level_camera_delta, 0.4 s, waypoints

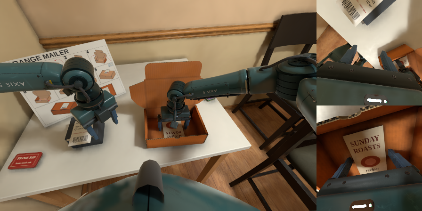R 66 510 360, 0 100 0, -100 0 -9, 106. L -178 378 265, 0 100 1, 64 -1 77, 70. Base. Head -3 46. Camera 526, 0 72 70, 100 0 0

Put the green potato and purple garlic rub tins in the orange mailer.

R511429497 B500500500
